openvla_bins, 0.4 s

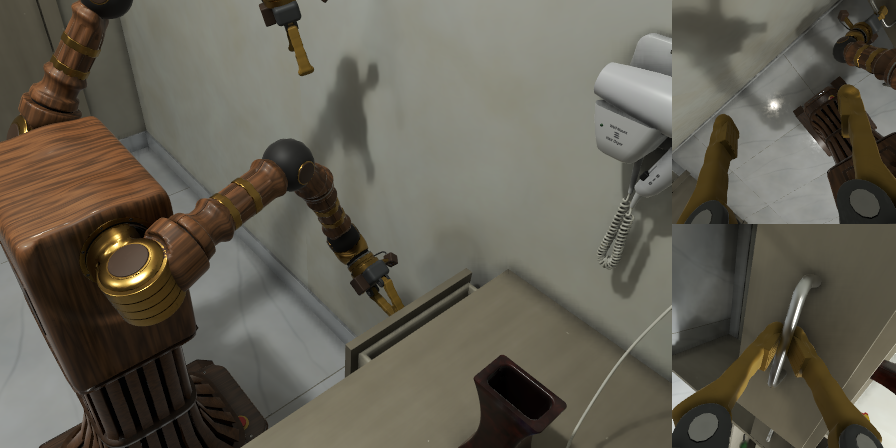R 137 197 1247, 58 80 -18, 31 -41 -86, 2. L -73 -339 1184, 24 70 67, 23 63 -74, 100. Camera 996, 0 -76 -65

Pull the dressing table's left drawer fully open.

96 101 160 128 128 128 0 128 128 128 128 128 128 255
